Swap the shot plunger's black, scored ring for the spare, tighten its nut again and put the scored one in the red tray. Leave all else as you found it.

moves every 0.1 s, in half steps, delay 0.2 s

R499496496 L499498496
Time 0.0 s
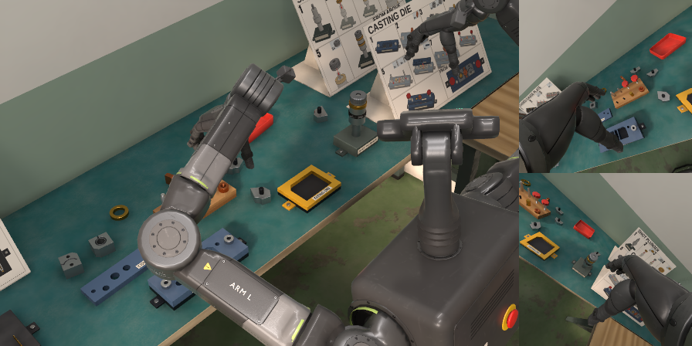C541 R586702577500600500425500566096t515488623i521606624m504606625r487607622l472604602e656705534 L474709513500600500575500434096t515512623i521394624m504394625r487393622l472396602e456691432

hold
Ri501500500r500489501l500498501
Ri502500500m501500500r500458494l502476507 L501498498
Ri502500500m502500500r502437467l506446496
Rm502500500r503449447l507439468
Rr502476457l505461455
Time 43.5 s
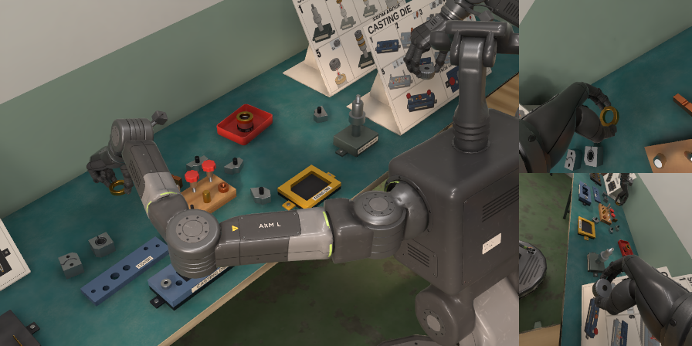C541 R592728611500600500403500476033t516521624i523569626m506570625r490543556l478542551e680715600 L407753544500600500581500441038t515482624i524430626m506428625r490459557l478459552e461717459

L607476540500514500500
Rt501529491 L609478539500514498500
L607480540500514498500e499486521
L605480542500516498500
L607478541500516500500
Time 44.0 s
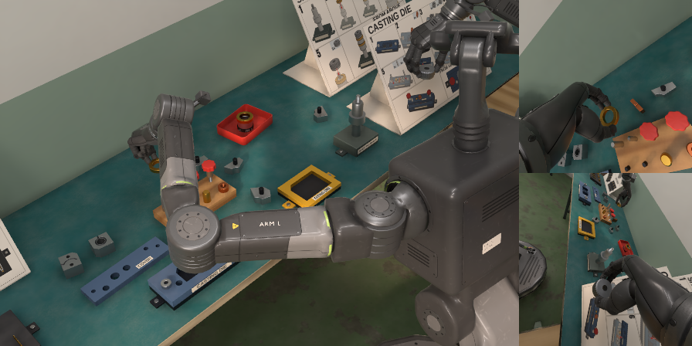C541 R592728611500600500403500476033t515521624i523569626m506570625r490543556l478542551e680715600 L432746554499600500574501433038t515482624i524430626m506428625r490457556l478458551e461715460

L607478540500514500500
L605478540500514500500
L605478540500514498500
L605478540500514498500
L607478540500514500500e510474566
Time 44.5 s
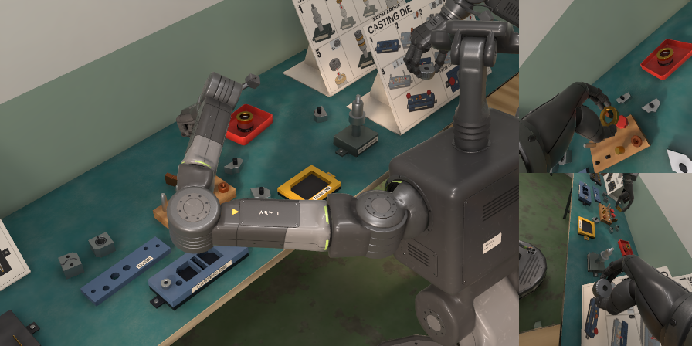C541 R592728611500600500403500476033t514521624i523569625m506570625r490543556l478542551e680715600 L459741565499600500564501423038t515482624i524430626m506428625r490457556l478458551e461711469

L607478540500516500500
L606478538500516500500
L607478540500514498500
L605478540500514498500
L605478540500514500500
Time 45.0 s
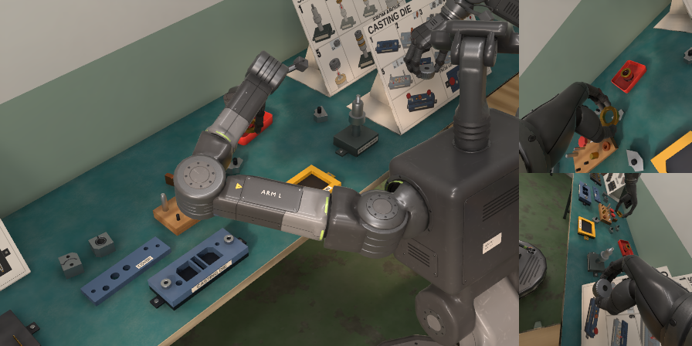C541 R592728611500600500403500476033t514521624i523569625m506570625r490543556l478542551e680715600 L486736576500600500554500416038t515482624i524430626m506428625r490457556l478458551e463706486

L604478538500514500500
Rt504529491 L604478538502514500500
L605478540502516500500
L605478540500516500500
L604478538500514500500
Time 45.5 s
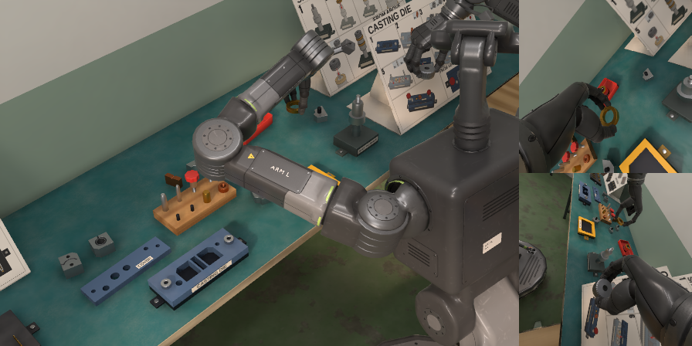C541 R592728611500600500403500476033t514521624i523569625m506570625r490543556l478542551e680715600 L513731586500600500543500410038t515482624i524430626m506428625r490457556l478458551e472700506

L604478538502514500500m499510497
L600482537502514500500
L595490534501514498500
L572514525502510500500
L540546513502506500500
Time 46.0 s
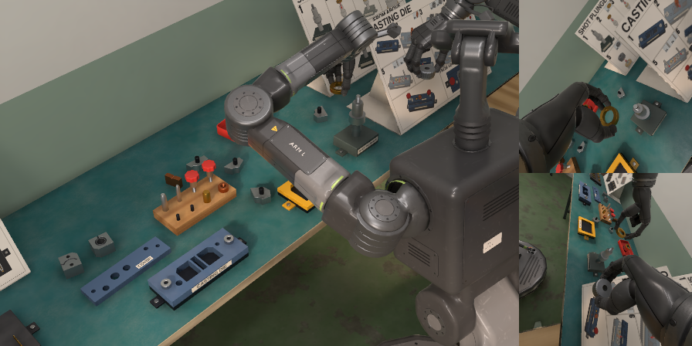C541 R592728611500600500403500476033t515521624i523569626m506570625r490543556l478542551e680715600 L540726597500600500531500405037t515482624i524430626m506429625r490457556l478458551e487695524

L513562501
L501554496
L499532496
L500516498
L500504498500500500500
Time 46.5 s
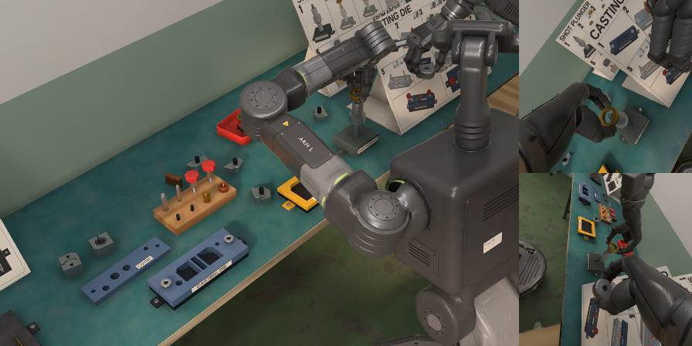C541 R592728611500600500403500476033t515521624i523569626m506570625r490543556l478542551e680715600 L550736601500600500526500403037t515482624i524430626m505429625r490457556l478458551e492699530

hold
hold
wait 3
L499498494
hold
hold
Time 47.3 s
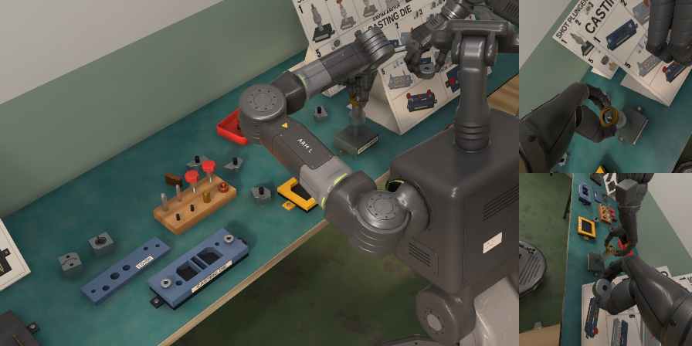C541 R592728611500600500403500476033t515521624i523569626m506570625r490543556l478542551e680715600 L550739601500600500526500403037t515482624i524430626m505429625r490457556l478458551e492700531

hold
L500498500
L500500502
L500508500
L500516498
L499526496
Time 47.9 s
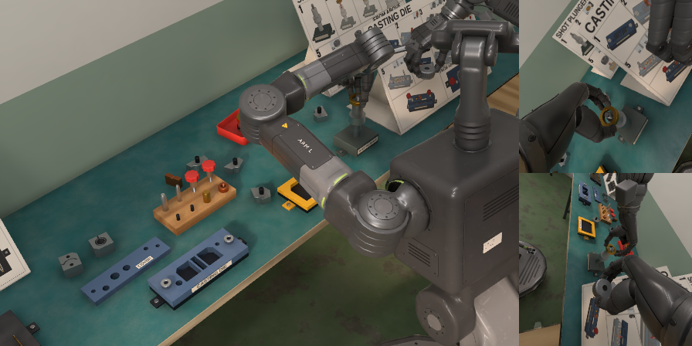C541 R592728611500600500403500476033t515521624i523569626m506570625r490543556l478542551e680715600 L550739602500600500526500403037t515482624i524430626m505429625r490457556l478458551e492700531

L499532496
Rt502529491 L499536496
L499536496t501486498i499508499m501507498
L499522496t500495499i500503499m500503499
L499506496t500501500i500499500m500499500
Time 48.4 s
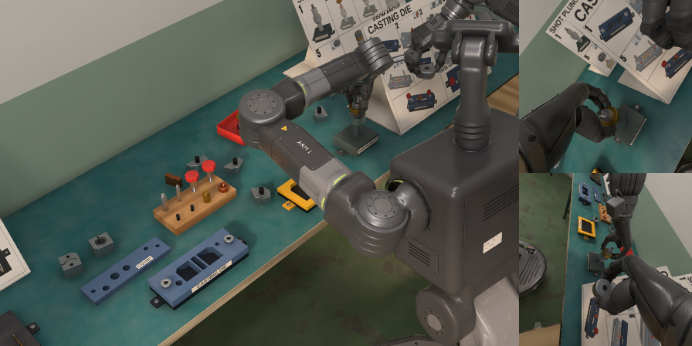C541 R592728611500600500403500476033t515521624i523569626m506570625r490543556l478542551e680715600 L550746602500600500526500403037t515482624i524430626m505429625r490457556l478458551e491704531

Lt500501500
Lt500502500i500498500m500498500
Lt500502500i500498500m500498500
Lt500505500i500493500m500493500r500501501l500501501
Lt500508500i499489500m500490500r500501502l501503503
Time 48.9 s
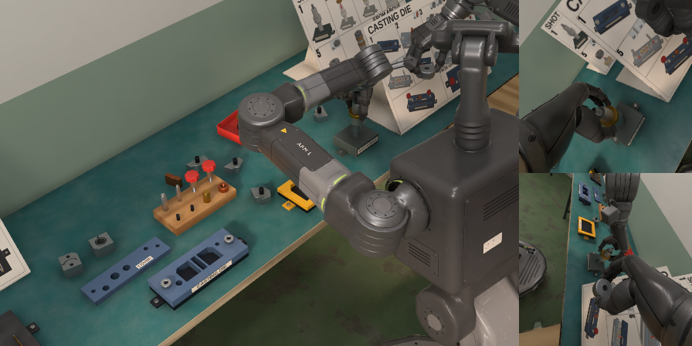C541 R592728611500600500403500476033t515521624i523569626m506570625r490543556l478542551e680715600 L550750602500600500526500403042t515484624i524428626m506427626r490457556l478458551e491706531

Lt500505500r500502506l501503504
Lt500502500r500501504l501501505
Lr500501507l500500504
Lm501500500l500500502
Lr500501503l500500502
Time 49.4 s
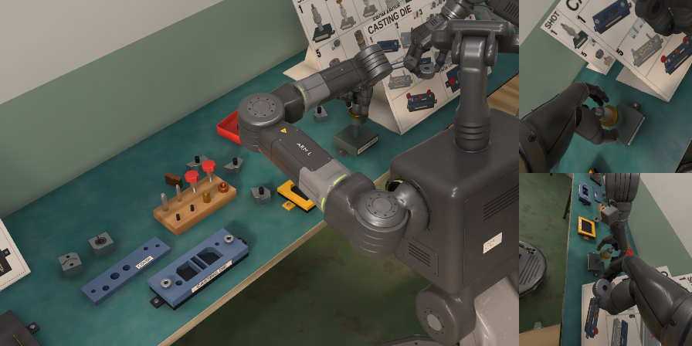C541 R592728611500600500403500476033t515521624i523569626m506570625r490543556l478542551e680715600 L550750602500600500526500403059t515491624i523416626m506416626r490459561l479461555e491706531

Lr500500502
Ll501500502
hold
hold
L500460498t500496500i500504500m500504500
L500424498
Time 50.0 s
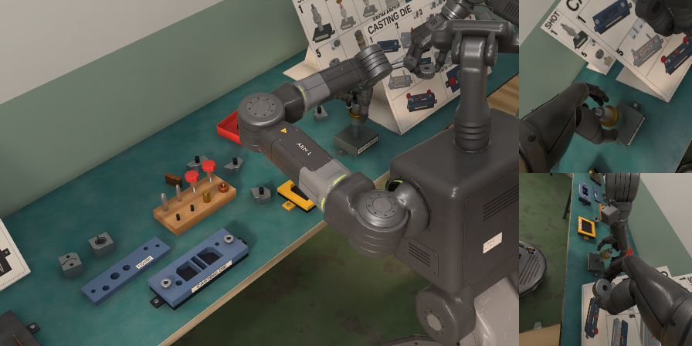C541 R592728611500600500403500476033t515521624i523569626m506570625r490543556l478542551e680715600 L550750602500600500526500403059t515490624i523416626m507416625r490460566l479461559e491706531

L498406499t500498500i501500500m500501500
L487418499t500492499i500502499m500504499r500500499l500500499
L457456509t500498500i500501500m500502500l500500501
L422496519t500493499i500505499m500504499r500500498l500500499
L399526525t500503500i501500500m500499500r500500501l500500501
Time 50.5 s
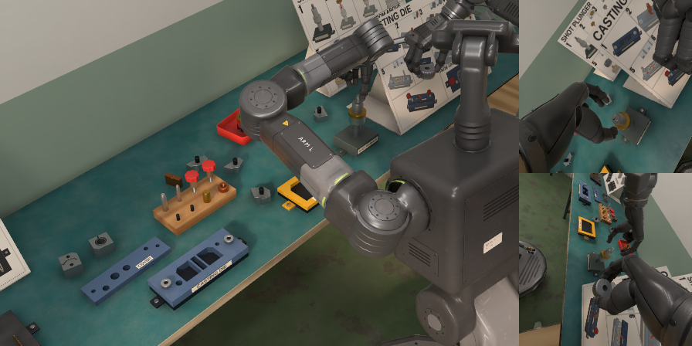C541 R592728611500600500403500476033t515521624i523569626m506570625r490543556l478542551e680715600 L548732602500600500526500403049t515484624i524420625m507421625r490460566l479461559e492698530

L393532526i500499500m500498500r500500501
L393534526
L395532526
L395534526
L393534526
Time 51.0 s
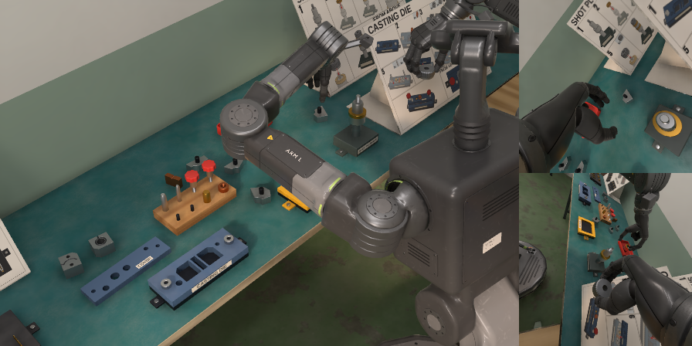C541 R592728611500600500403500476033t515521624i523569626m506570625r490543556l478542551e680715600 L523739609500600500526500403050t515486624i524420625m507420625r490460566l478461560e483703523

L393534526
L393532526
L393534526
L397534525
L409540523
